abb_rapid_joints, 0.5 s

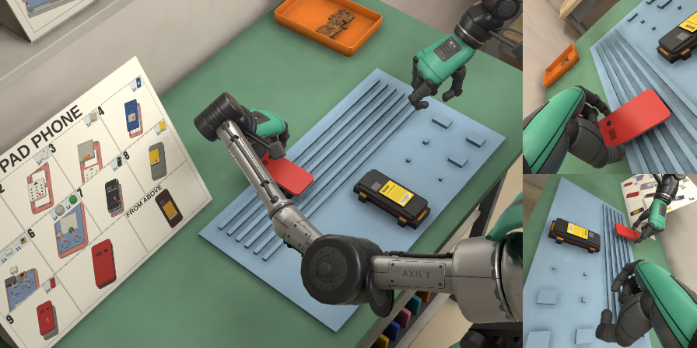R joints 112 70 -125 121 101 -36 -24, 405 -167 90, 0 0 -100, 43 90 0, 17, tips 17 24 106, 17 70 108, 6 43 74, -10 40 66, -22 39 60. L joints 60 21 -44 57 80 -82 -69, 577 103 46, 0 0 -100, -2 100 0, 31, tips 15 -15 124, 15 -77 125, 7 -44 64, -10 -41 57, -22 -41 52. Torso joints 299. Base. Camera -29 835 1180, 41 -48 -78, -77 -64 -1
T_ROB_R: MoveAbsJ [111.6,70.1,-124.5,121.4,100.6,-36.3,-23.7], vmax, fine, tool0;
T_ROB_R: g_MoveTo 17.2;
T_ROB_R: Set_thumb [17.1,24.4,106.4];
T_ROB_R: Set_index [17.1,69.6,107.8];
T_ROB_R: Set_middle [6.3,43.4,73.9];
T_ROB_R: Set_ring [-9.9,40.2,66.1];
T_ROB_R: Set_little [-21.7,39.2,59.5];
T_ROB_L: MoveAbsJ [59.7,20.5,-43.6,57.0,80.3,-81.5,-69.1], vmax, fine, tool0;
T_ROB_L: g_MoveTo 30.6;
T_ROB_L: Set_thumb [15.0,-15.0,124.1];
T_ROB_L: Set_index [14.8,-77.4,125.2];
T_ROB_L: Set_middle [6.6,-43.8,64.0];
T_ROB_L: Set_ring [-9.6,-40.8,57.0];
T_ROB_L: Set_little [-21.5,-40.7,51.9];
Set_torso [298.6];
Set_base [0.0,0.0,0.0];

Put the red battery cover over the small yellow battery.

T_ROB_R: MoveAbsJ [111.6,70.2,-124.5,121.4,100.5,-36.3,-23.6], vmax, fine, tool0;
T_ROB_R: g_MoveTo 17.6;
T_ROB_R: Set_thumb [17.2,24.2,106.4];
T_ROB_R: Set_index [16.9,69.6,107.8];
T_ROB_R: Set_middle [6.3,43.5,73.6];
T_ROB_R: Set_ring [-10.0,40.2,65.9];
T_ROB_R: Set_little [-21.5,39.2,59.1];
T_ROB_L: MoveAbsJ [59.4,22.2,-43.0,62.6,80.4,-83.2,-65.0], vmax, fine, tool0;
T_ROB_L: g_MoveTo 16.0;
T_ROB_L: Set_thumb [15.9,-31.6,121.7];
T_ROB_L: Set_index [16.4,-59.7,122.1];
T_ROB_L: Set_middle [6.6,-44.8,62.4];
T_ROB_L: Set_ring [-10.6,-42.4,55.6];
T_ROB_L: Set_little [-21.3,-41.2,51.6];
Set_base [-0.1,-0.1,0.0];
